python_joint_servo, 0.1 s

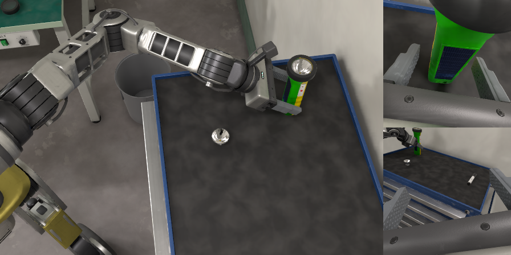R joints 31 20 9 136 -90 83 -30, 362 -95 1194, 33 94 -9, 89 -28 36, 110. L joints -36 66 48 108 -143 61 44, 411 630 1021, 65 53 -55, 63 -78 0, 73. Torso joints 411. Camera 606 36 1941, -31 37 -88, 79 61 -2
right.servo_j([0.549, 0.344, 0.151, 2.370, -1.574, 1.448, -0.530])
right.gripper.move(0.110)
left.servo_j([-0.636, 1.149, 0.845, 1.891, -2.493, 1.060, 0.769])
left.gripper.move(0.073)
torso.move(0.411)

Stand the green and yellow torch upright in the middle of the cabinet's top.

left.servo_j([-0.624, 1.169, 0.810, 1.855, -2.498, 1.028, 0.781])
